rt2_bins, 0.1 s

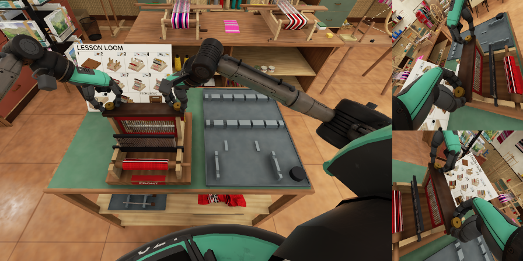R 479 -113 1041, 1 -1 -100, 91 41 0, 29, tips 14 25 124, 25 68 125, 6 69 125, -10 43 56, -22 41 51. L 555 89 1041, 0 1 -100, -24 97 1, 29, tips 16 -24 125, 24 -68 125, 6 -67 125, -10 -42 56, -22 -42 51. Base. Head -20 51. Camera 80 -26 1427, 58 -22 -79, -35 -94 1

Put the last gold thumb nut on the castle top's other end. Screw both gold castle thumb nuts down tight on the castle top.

0 128 128 128 127 128 163 166 129 128 128 128 128 128 128 128 128 128 128 129 128 128 129 128 128 128 128 128 163 168 127 128 128 128 128 128 128 128 128 128 128 129 128 129 129 128 128 128 128 128
